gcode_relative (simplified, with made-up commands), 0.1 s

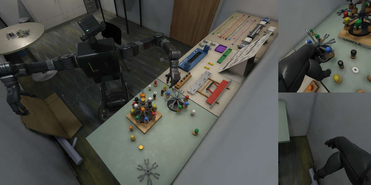R 397 -398 281, 3 20 -98, 99 -15 0, 96, tips 15 -12 123, 21 106 124, 4 106 125, -13 107 122, -28 104 102. L 317 492 114, 3 -26 -96, -100 -9 0, 20, tips 15 -23 124, 15 -71 126, 6 -43 74, -10 -41 66, -22 -40 59. Base. Camera 939 181 913, -60 7 -80, 20 98 -6

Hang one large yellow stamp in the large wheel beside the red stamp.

T2 G91 G1 X-9.5 Y-1.7 Z-4.4 A1.5 B0.7 C0.5 S19.5
T2 M100 (little) 0.9 1.0 0.5
